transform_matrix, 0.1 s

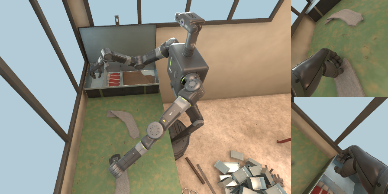R 630 -210 1063, 7 1 -100, 99 14 7, 17, tips 15 31 124, 21 63 125, 4 63 125, -13 63 122, -27 65 110. L 513 425 817, -2 8 -100, -21 97 8, 11, tips 15 -37 125, 21 -69 126, 4 -56 126, -13 -53 122, -28 -56 109. Base. Camera 392 777 1933, -10 -63 -77, -99 16 0
right matrix: -0.141 0.988 0.069 0.630 0.990 0.140 0.007 -0.210 -0.003 0.069 -0.998 1.063; gripper: 0.017; thumb: 0.015 0.031 0.124; index: 0.021 0.063 0.125; middle: 0.004 0.063 0.125; ring: -0.013 0.063 0.122; little: -0.027 0.065 0.110
left matrix: -0.977 -0.213 -0.023 0.513 -0.214 0.973 0.081 0.425 0.006 0.084 -0.996 0.817; gripper: 0.011; thumb: 0.015 -0.037 0.125; index: 0.021 -0.069 0.126; middle: 0.004 -0.056 0.126; ring: -0.013 -0.053 0.122; little: -0.028 -0.056 0.109
base: 0.000 0.000 0.000

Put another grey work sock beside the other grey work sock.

right matrix: -0.141 0.988 0.070 0.630 0.990 0.140 0.007 -0.210 -0.003 0.070 -0.998 1.064; middle: 0.004 0.064 0.125; little: -0.027 0.066 0.110
left matrix: -0.977 -0.212 -0.026 0.511 -0.214 0.970 0.119 0.433 0.000 0.122 -0.992 0.811; gripper: 0.000; thumb: 0.015 -0.043 0.125; index: 0.021 -0.063 0.126; middle: 0.004 -0.050 0.126; ring: -0.013 -0.047 0.122; little: -0.027 -0.051 0.109
